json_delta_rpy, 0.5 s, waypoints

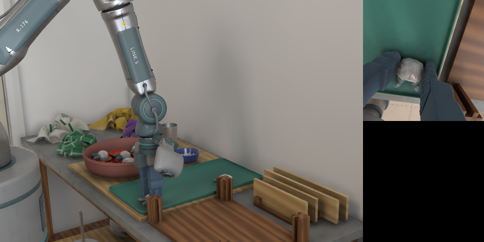R 443 -99 30, 0 -5 -100, 11 -99 5, 36. Base. Camera 49 -1374 622, 33 90 -28, 93 -36 -4

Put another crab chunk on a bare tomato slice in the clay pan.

{"arm": {"position": {"x": -2.9, "y": 24.6, "z": 60.3}, "rotation": {"roll": -0.6, "pitch": -0.1, "yaw": 4.9}, "grip": 0.38}, "base": {"forward": 0.0, "left": 0.2, "turn_left": 0.0}}
